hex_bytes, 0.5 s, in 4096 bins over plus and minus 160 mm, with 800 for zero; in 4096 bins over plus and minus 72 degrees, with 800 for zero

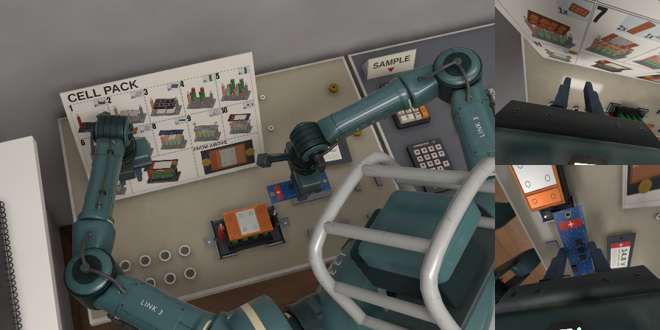R 135 1230 551, 0 100 -1, -27 1 96, 43. L -241 1226 568, 0 100 -1, 96 0 26, 26. Base. Camera 2144, 1 90 44, 100 -2 0

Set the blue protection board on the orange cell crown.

D1F69677B800800800B2C800800800800800800C36800800800
